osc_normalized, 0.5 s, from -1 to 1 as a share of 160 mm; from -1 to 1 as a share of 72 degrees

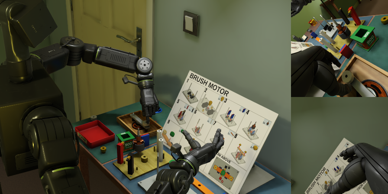R 505 -220 250, 42 89 16, 90 -43 1, 81, tips 13 -10 103, 18 89 104, 3 90 105, -11 90 102, -24 88 86. L 536 207 75, -1 1 -100, 22 98 0, 28, tips 13 -11 104, 12 -68 106, 5 -36 62, -9 -34 55, -18 -33 50. Base. Camera -98 -1059 884, 40 80 -45, 90 -45 0

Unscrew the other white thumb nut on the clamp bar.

[0.000, 0.000, 0.000, 0.000, 0.000, 0.000, -1.00, 0.000, 0.000, 0.000, 0.000, 0.000, 0.000, 0.000, 0.000, 0.000, 0.000, 0.000, 0.000, 0.000, 0.000, 0.000, 0.002, -0.005, -0.106, 0.000, 0.000, 0.000, 0.30, 0.000, 0.000, 0.000, 0.000, 0.000, 0.000, 0.000, 0.000, 0.000, 0.000, 0.000, 0.000, 0.000, 0.000, 0.000, 0.000, 0.000, 0.000]
